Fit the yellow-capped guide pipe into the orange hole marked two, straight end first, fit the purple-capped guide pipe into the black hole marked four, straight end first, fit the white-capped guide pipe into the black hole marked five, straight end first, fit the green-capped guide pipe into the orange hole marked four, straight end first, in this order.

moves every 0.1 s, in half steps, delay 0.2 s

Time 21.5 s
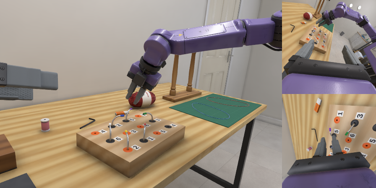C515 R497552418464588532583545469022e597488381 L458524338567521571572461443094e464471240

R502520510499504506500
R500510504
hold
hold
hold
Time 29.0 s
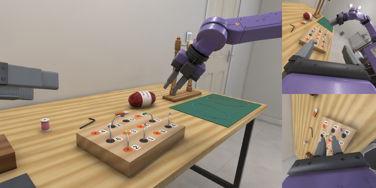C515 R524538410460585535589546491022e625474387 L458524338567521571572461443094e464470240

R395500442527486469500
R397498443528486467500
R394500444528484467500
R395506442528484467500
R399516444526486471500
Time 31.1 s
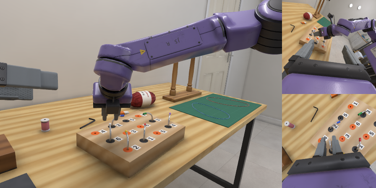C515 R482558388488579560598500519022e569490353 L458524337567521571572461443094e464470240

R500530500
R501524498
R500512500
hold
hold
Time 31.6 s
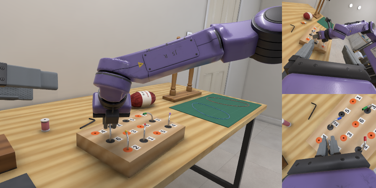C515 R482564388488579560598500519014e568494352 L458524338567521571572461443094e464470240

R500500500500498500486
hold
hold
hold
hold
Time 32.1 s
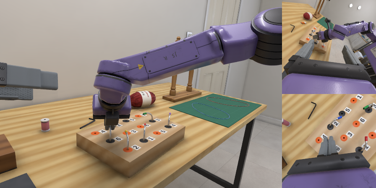C515 R482565388488579560598500520005e568494352 L458524338567521571572461443094e464470240

hold
R500492500
R500484500
R500472500
R501464503
R502448505
R502436510500496500500
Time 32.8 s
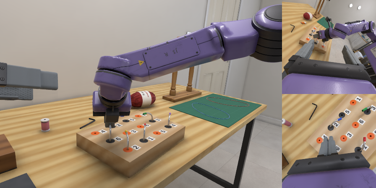C515 R482561388487579560598500520005e568492353 L458524338567521571572461443094e464470240

R500428527500482500500
R500434543502468501500
R503454560502458501500
R505476565504454502500
R504492567504454502500
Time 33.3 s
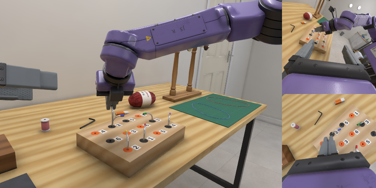C515 R482549393481579559595500531005e572484357 L458524337567521571572461443094e464470240

R502498566503452504500
R503498564503452504500
R504498563503452504500
R507500562503454504500
R505504561503454504500
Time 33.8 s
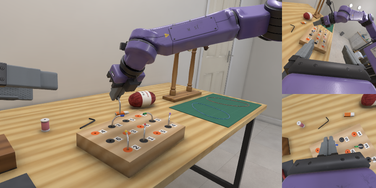C515 R482547408458577549576500565005e586483373 L458524337567521571572461443094e464470240

R507520557501456503500
R507536548502462501500
R507552535502472501500
R503558520502484501500
R502552510
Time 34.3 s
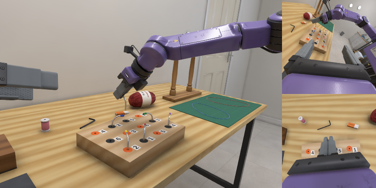C515 R484550419445576536555500583005e593489378 L458524338567521571572461443094e464470240

R499538502
R500520500
hold
R502502501
hold
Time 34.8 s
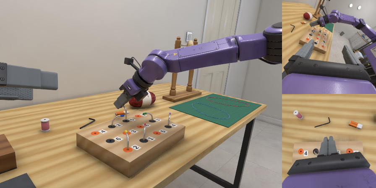C515 R484559421443575534551500586005e592496378 L458524338567521571572461443094e464470240

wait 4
R500500500501498503500
R500502500500498504500
R500504500
R500508500
R501510498
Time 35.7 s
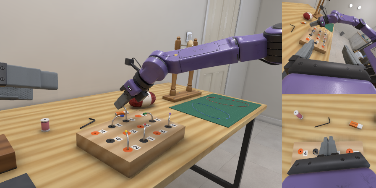C515 R484560421442574533551501586005e593496379 L458524338567521571572461443094e464470240

R501514498
R501516498
R500518500
R500516500
R500512500
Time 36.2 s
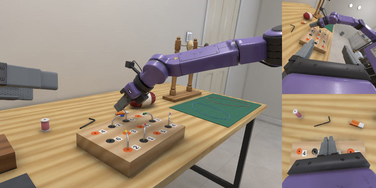C515 R484562421442574533550501586005e593497379 L458524338567521571572461443094e464470240

hold
hold
hold
R502500501500500500517
hold
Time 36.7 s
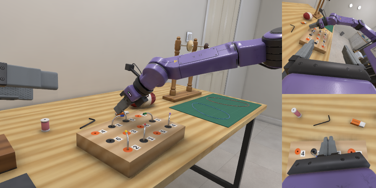C515 R484564421442574533550501586005e593499378 L458524338567521571572461443094e464470240

hold
R500500500
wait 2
R500476500
R503452499500498500500
R510436498501488498500
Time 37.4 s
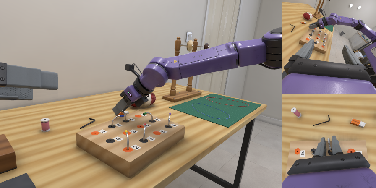C515 R484564421442574533550501586022e593499379 L458524338567521571572461443094e464470240

R522440493501474498500
R530458490501462498500
R535474489499454497500
R537490490499452497500
R537498490500452496500
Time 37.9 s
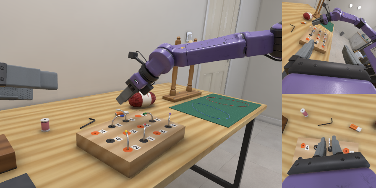C515 R488553419437575523534500594022e601494383 L458524337567521571572461443094e464470240

R537502490500452496500
R538500488500452496500
R538500488499452497500
R537500490499452497500
R537500490499452497500
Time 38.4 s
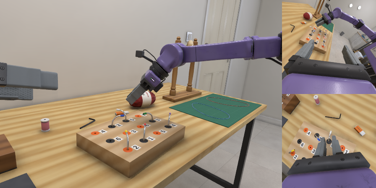C515 R495553417436576503503499600022e607497386 L458524338567521571572461443094e464470240

R535502489500450496500
R535502489500452496500
R535504489500454496500
R532508490500458496500
R529512492499464497500
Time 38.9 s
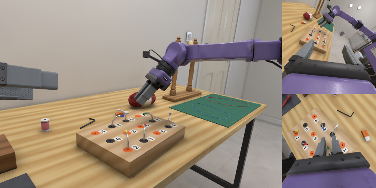C515 R504553415441578478465500594022e609499386 L458524338567521571572461443094e464470240

R519520494501474498500
R513524496501484498500
R505520498501492498500
hold
hold
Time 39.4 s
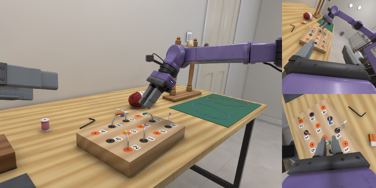C515 R508557414448579468448500585022e606501385 L458524338567521571572461443094e464470240

R501500498
hold
hold
R500512500
R499524502499502502500
R500534500
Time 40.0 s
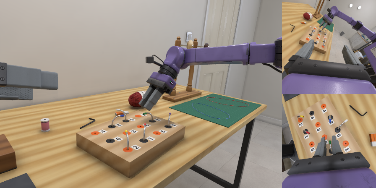C515 R508557414448579468448500585022e605501385 L458524338567521571572461443094e464470240

R500534500499502502492
R500528500500500500500
R500522500
R500512500
hold
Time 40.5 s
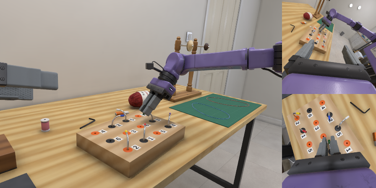C515 R508563414447579468448500586014e604505384 L458524338567521571572461443094e464470240

hold
R502500501500500500486
hold
hold
hold
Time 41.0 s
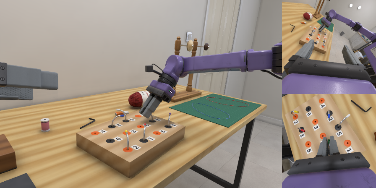C515 R508565414447579468448500586005e604505384 L458524338567521571572461443094e464470240

hold
R500500500
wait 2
R500492500
R500484500
R500472500
R498466499
R488456494500506500500
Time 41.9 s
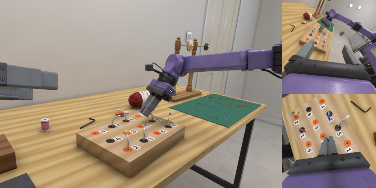C515 R508563414447579468448500586005e604505384 L458524338567521571572461443094e464470240

R473454486499512502500
R451460477499524502500
R433474468500532504500
R419486461500540504500
R414492458500544504500
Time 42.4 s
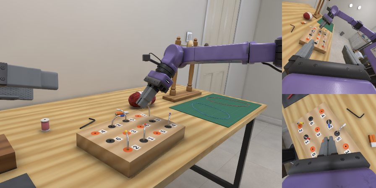C515 R503555411444578472456501590005e605501385 L458524338567521571572461443094e464470240

R414496458500544504500
R414498458500544504500
R415500459500544504500
R415498459500546504500
R418498458500544504500
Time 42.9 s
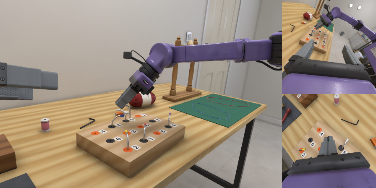C515 R484553403437577491486500599005e599499382 L458524338567521571572461443094e464470240

R420498459502544505500
R429502464503540504500
R436506467501536503500
R450514474501528503500
R464524482501520503500
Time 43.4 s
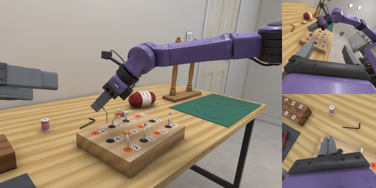C515 R466554394435575512519500598005e583496371 L458524338567521571572461443094e464470240

R480530492502512501500
R490528497
R497518501
hold
hold
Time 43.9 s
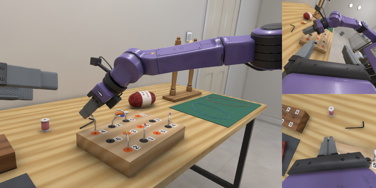C515 R461559391436575519528500596005e577499365 L458524338567521571572461443094e464470240

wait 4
R501500498
R501502498502500501500
R501506498
R502508501
R502512501
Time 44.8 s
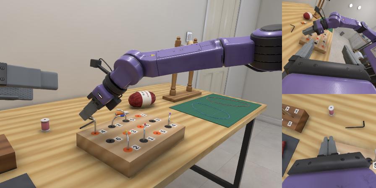C515 R461559391436574519528500596005e577500364 L458524338567521571572461443094e464470240

R500512500
R500516500
R500516500
R500516500
R500512500
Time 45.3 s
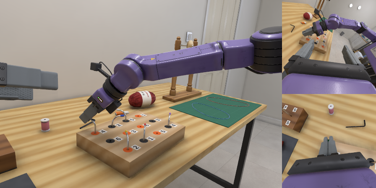C515 R461562391436574519528499596005e577501364 L458524338567521571572461443094e464470240

hold
hold
hold
R500500500500500500517
hold
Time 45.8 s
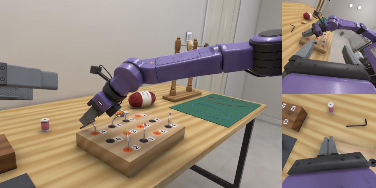C515 R461564391436574519528499596005e576502363 L458524338567521571572461443094e464470240

hold
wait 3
R502480501
R503456499
R511424497e519438528 Le501500498
R523408489
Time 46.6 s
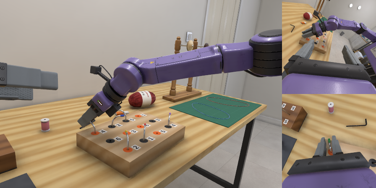C515 R461564391436574519528500596022e576502363 L458524338567521571572461443094e464470240

R547406483
R566420473
R576440469
R575456468
R560470475
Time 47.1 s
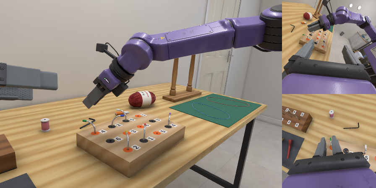C515 R467546389436574520528499596022e584486372 L458524337567521571572461443094e464471240

R544480480
R526490489
hold
hold
R501500498
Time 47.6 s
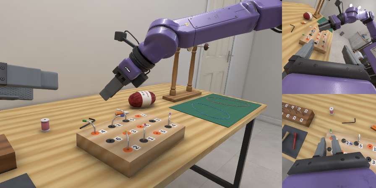C515 R480539383436574520528499596022e596476378 L458524338567521571572461443094e464471240

hold
hold
hold
hold
hold
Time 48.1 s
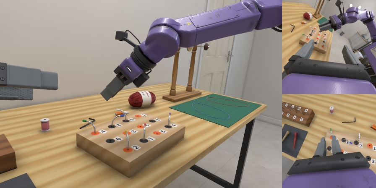C515 R480539383436574519528499596022e596476378 L458524338567521571572461443094e464471240

hold
hold
hold
hold
hold
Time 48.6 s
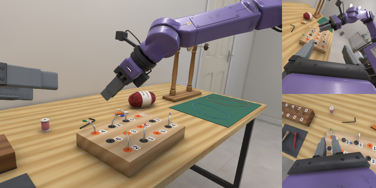C515 R480539383436574519528499596022e596475378 L458524338567521571572461443094e464471240

done
